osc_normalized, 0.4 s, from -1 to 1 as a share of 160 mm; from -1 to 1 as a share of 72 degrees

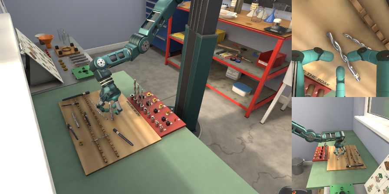R 489 342 26, 0 -1 -100, 52 -85 0, 30, tips 0 -24 136, 20 12 136, -20 12 137. Base. Camera 508 1084 657, -20 -78 -60, -97 24 1

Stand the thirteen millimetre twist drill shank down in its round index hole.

[-0.002, -0.003, -0.087, 0.000, 0.000, 0.000, 0.59, 0.000, 0.000, 0.000, 0.000, 0.000, 0.000, 0.000, 0.000, 0.000, 0.000, 0.000, 0.000]
